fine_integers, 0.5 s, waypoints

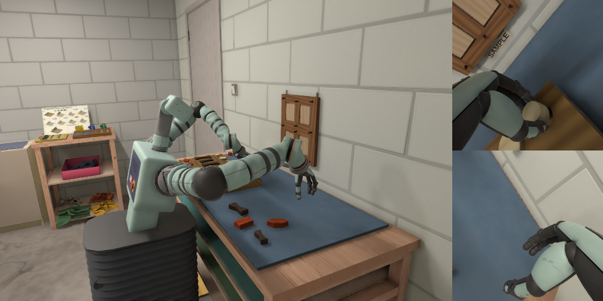R 497 -458 149, 0 -4 -100, 97 26 -1, 50, tips 13 8 104, 17 70 106, 4 71 105. L 533 1 71, 1 2 -100, -100 2 -1, 26, tips 14 -20 104, 18 -58 105, 3 -58 105. Base. Camera -120 -1194 568, 39 88 -27, 91 -41 -3
49651,-45799,14916,18987,24736,-488,5046,1271,777,10434,1729,7046,10566,354,7120,10523,53331,95,7136,-21814,22336,48,2580,1375,-1976,10435,1834,-5820,10523,316,-5812,10468,0,0,0

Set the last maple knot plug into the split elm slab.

49659,-45789,14917,18991,24740,-489,5031,1277,780,10435,1763,7086,10566,350,7119,10521,53283,95,6318,-21804,22321,54,1094,1475,-3576,10035,1754,-4721,10224,411,-5323,10330,9,-9,0
